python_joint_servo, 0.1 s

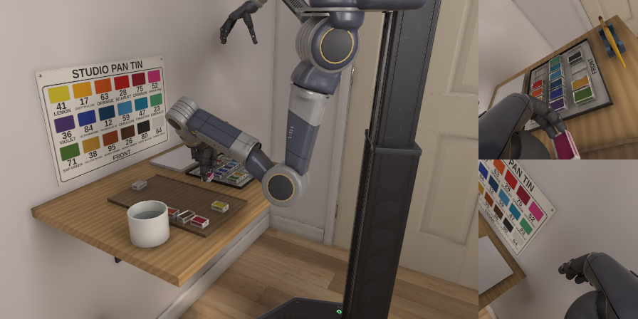R joints 92 88 -45 111 93 -98 18, 366 -383 409, 0 0 -100, 100 0 0, 96, tips 15 -12 123, 21 106 124, 4 106 125, -13 107 122, -28 104 102. L joints 18 16 -34 96 47 -98 -67, 382 39 66, -1 -1 -100, 6 100 -1, 34, tips 15 -21 124, 23 -71 125, 6 -70 125, -10 -41 56, -22 -41 51. Torso joints 673. Base. Camera 117 965 495, 17 -91 -37, -98 -18 0
right.servo_j([1.611, 1.535, -0.780, 1.937, 1.620, -1.709, 0.316])
right.gripper.move(0.096)
right.move_thumb(0.015, -0.012, 0.123)
right.move_index(0.021, 0.106, 0.124)
right.move_middle(0.004, 0.106, 0.125)
right.move_ring(-0.013, 0.107, 0.122)
right.move_little(-0.028, 0.104, 0.102)
left.servo_j([0.317, 0.287, -0.588, 1.683, 0.812, -1.704, -1.165])
left.gripper.move(0.034)
left.move_thumb(0.015, -0.021, 0.124)
left.move_index(0.023, -0.071, 0.125)
left.move_middle(0.006, -0.070, 0.125)
left.move_ring(-0.010, -0.041, 0.056)
left.move_little(-0.022, -0.041, 0.051)
torso.move(0.673)
base.move(0.000, 0.000, 0.000)

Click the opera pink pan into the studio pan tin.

left.servo_j([0.241, 0.241, -0.607, 1.734, 0.715, -1.567, -0.961])
left.gripper.move(0.020)
left.move_thumb(0.018, -0.050, 0.116)
left.move_index(0.022, -0.055, 0.121)
left.move_middle(0.005, -0.056, 0.120)
left.move_ring(-0.010, -0.043, 0.055)
left.move_little(-0.021, -0.041, 0.052)
